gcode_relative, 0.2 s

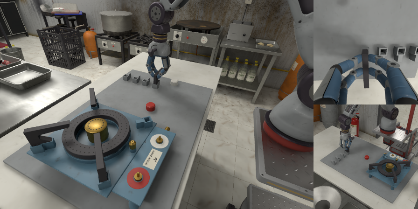R 828 -96 76, 1 1 -100, 100 0 1, 8, tips 18 -13 146, 18 11 146, -18 12 146, -18 -12 146. Base. Camera 553 557 417, 31 -74 -59, -91 -41 4

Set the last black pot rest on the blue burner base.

G91 G1 X-0.1 Y0.0 Z7.2 A0.0 B0.0 C0.0 S0.0
